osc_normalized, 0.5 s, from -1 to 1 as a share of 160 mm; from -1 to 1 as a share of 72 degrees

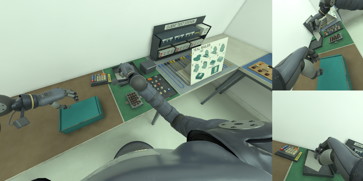R 567 -32 1016, 52 31 -80, 85 -7 53, 0, tips 15 42 123, 21 52 125, 2 50 125, -11 45 119, -27 48 108. L 430 251 995, 12 -17 -98, -56 80 -21, 31, tips 15 -24 124, 21 -70 125, 4 -70 125, -13 -70 122, -27 -73 109. Base. Head -15 54. Camera 121 -18 1426, 57 -15 -81, -26 -97 0

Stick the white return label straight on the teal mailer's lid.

[-0.262, 0.544, 0.003, 0.051, -0.239, -0.092, 1.00, -0.007, -0.001, 0.000, 0.000, 0.000, 0.000, 0.000, 0.000, 0.000, 0.000, 0.000, 0.000, 0.000, 0.000, 0.000, 0.000, 0.000, 0.000, 0.000, 0.000, 0.000, 0.35, 0.000, 0.000, 0.000, 0.000, 0.000, 0.000, 0.000, 0.000, 0.000, 0.000, 0.000, 0.000, 0.000, 0.000, 0.000, 0.000, 0.000, 0.000, 0.000, 0.000]
